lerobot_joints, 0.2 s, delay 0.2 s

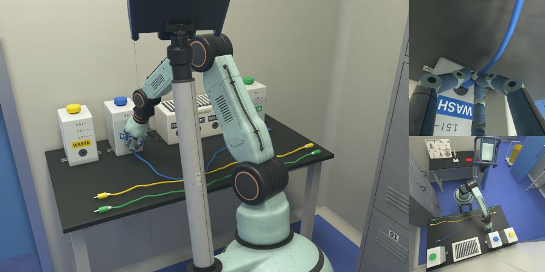R joints -20 17 103 -5 23 -73, 537 203 850, 40 18 -90, -13 98 14, 7, tips 0 -18 146, 4 5 143, -6 9 143. Torso joints 117. Base. Camera -784 523 1521, 82 -39 -43, -43 -90 -1
{"j1.pos": -20.1, "j2.pos": 16.8, "j3.pos": 102.8, "j4.pos": -5.1, "j5.pos": 23.1, "j6.pos": -72.8, "grip.pos": 5, "thumb_x.pos": 0.0, "thumb_y.pos": -18.1, "thumb_z.pos": 146.4, "index_x.pos": 3.6, "index_y.pos": 5.2, "index_z.pos": 143.3, "middle_x.pos": -6.3, "middle_y.pos": 8.6, "middle_z.pos": 143.1, "t1.pos": 117.2, "forward.pos": 0.0, "left.pos": 0.0, "turn_left.pos": 0.0}

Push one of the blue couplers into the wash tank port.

{"j1.pos": -19.7, "j2.pos": 18.1, "j3.pos": 100.3, "j4.pos": -4.2, "j5.pos": 24.1, "j6.pos": -73.9, "grip.pos": 0, "thumb_x.pos": 0.0, "thumb_y.pos": 1.9, "thumb_z.pos": 136.3, "index_x.pos": -11.5, "index_y.pos": -6.7, "index_z.pos": 131.2, "middle_x.pos": 7.1, "middle_y.pos": -4.3, "middle_z.pos": 131.9, "t1.pos": 117.2, "forward.pos": 0.0, "left.pos": 0.0, "turn_left.pos": 0.0}
